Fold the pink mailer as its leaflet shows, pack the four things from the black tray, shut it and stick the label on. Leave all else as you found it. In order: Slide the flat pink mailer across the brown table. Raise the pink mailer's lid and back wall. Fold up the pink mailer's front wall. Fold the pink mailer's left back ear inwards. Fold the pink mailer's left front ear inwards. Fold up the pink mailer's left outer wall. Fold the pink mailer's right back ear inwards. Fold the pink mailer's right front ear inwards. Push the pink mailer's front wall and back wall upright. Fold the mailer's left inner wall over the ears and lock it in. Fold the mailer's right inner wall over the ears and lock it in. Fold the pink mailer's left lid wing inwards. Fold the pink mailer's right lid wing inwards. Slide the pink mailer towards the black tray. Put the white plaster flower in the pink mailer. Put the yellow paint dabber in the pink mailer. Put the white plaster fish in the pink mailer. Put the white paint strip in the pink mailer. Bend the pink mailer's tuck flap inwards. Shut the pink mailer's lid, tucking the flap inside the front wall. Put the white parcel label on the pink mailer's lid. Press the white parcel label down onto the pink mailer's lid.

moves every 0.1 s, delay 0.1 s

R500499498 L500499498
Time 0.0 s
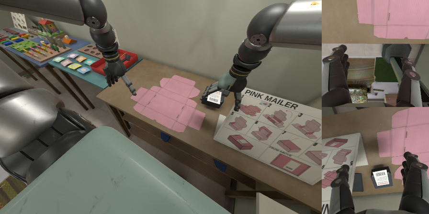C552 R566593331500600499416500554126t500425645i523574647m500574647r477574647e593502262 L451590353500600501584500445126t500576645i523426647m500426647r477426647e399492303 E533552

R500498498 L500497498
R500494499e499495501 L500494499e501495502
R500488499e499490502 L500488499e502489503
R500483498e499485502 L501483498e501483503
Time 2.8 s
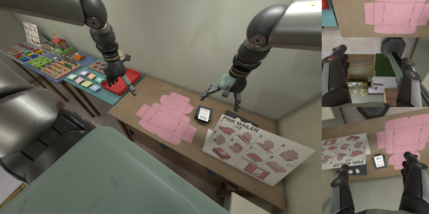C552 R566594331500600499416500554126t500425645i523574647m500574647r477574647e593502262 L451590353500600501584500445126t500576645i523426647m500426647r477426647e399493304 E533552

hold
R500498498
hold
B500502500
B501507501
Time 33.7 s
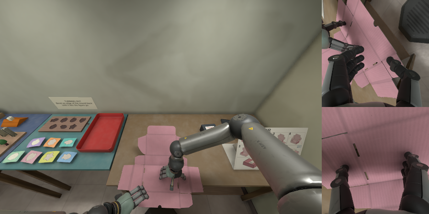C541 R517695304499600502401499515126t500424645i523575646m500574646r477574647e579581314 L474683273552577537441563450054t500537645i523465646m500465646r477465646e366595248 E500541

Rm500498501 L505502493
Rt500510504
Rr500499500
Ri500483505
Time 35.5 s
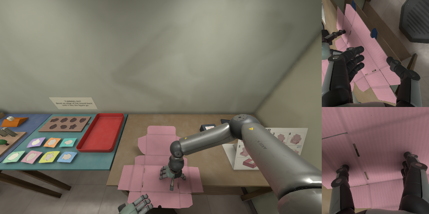C541 R517695304499600502401499516126t500424645i523574647m500574647r477574647e579581313 L478684268551576539439565454054t500537645i523465646m500465646r477465646e369601246 E500541

Rr500500499 L501521501
L501539503
L502531508
L503515514
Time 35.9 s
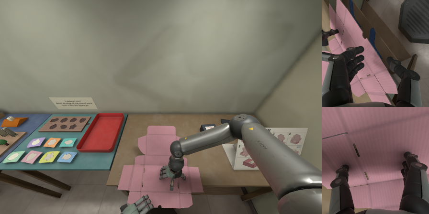C541 R517695304499600502401499516126t500424645i523574647m500574647r477574646e579581313 L478695269551576539439565454054t500537645i523465646m500465646r477465646e372605247 E500541

Ri500484504r500500501 L504502517499500500500
L505493515497499499500
L505485512490496497500
L505480510483493494500
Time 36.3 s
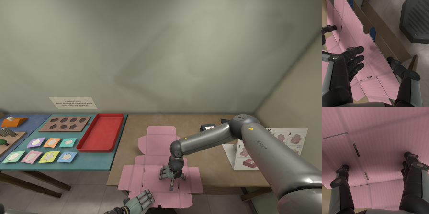C541 R517695304499600502401499516126t500424645i523574646m500574647r477575646e579581313 L479695275552577537441563450056t500538645i523465646m500465646r477465646e373605250 E500541

R502510498500500499500 L506480512478490492500e493480523
L509483515475488491500t500495500
L509485518473488491500t500493500
Ri500484505 L508487519472488491500t500491500
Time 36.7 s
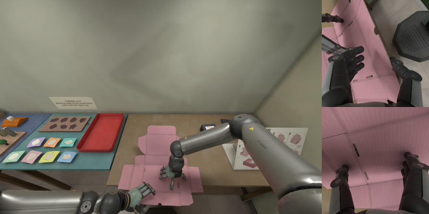C541 R518695304499600502401499516126t500424645i523574646m500574647r477574647e579581313 L481688279557580519458548423060t500543645i523465646m500465646r477465646e371598258 E500541

L508490521473488491500t500490500
L508492523475489491500t500489500
Rt500513504 L507492526482492493500t500489500
Rr500499500 L506492529490495496500t500489500
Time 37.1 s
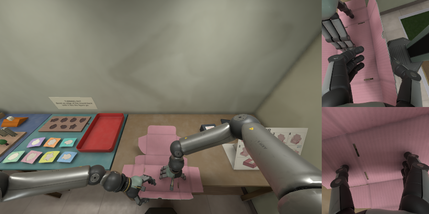C541 R518695304499600502401499516126t500424645i523574646m500574647r477574647e579581313 L483684287566575499477519405057t500540645i523465646m500465646r477465646e372595266 E500541

Ri500484506 L505496530
L504500529t500492499
Rt500513505m500498500 L503502526e508500514
L503504520
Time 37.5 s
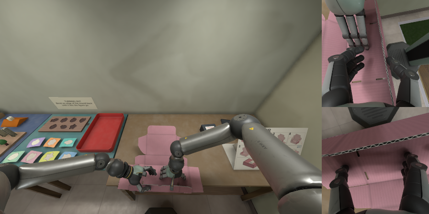C541 R517695304499600502401499516126t500424644i523574647m500574647r477574646e579581313 L484683298568574496480514403054t500536645i523465646m500465646r477465646e375594272 E500541

L503502512
L502500504
L502496493501499500500
L501493483t500494499
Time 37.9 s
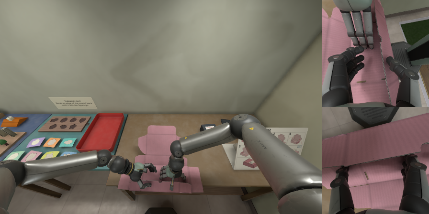C541 R517695303499600502401499516126t500424645i523574647m500574646r477574646e579581313 L484684301568574497480514403053t500536645i523465646m500465646r477465646e376594274 E500541

Ri500484504m500499501 L500495476t500495499
L500499473502501500500t500497499
L496502473507503502500
L493504474511505504500t500500499
